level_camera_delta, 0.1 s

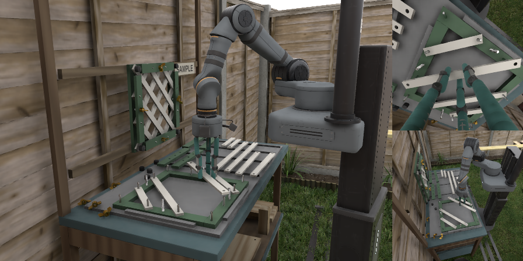R 32 396 1076, 0 100 0, 78 1 -63, 35. Base. Camera 476, 0 22 98, 100 1 0

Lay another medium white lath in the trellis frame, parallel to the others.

R500507500500500500491 B500500500
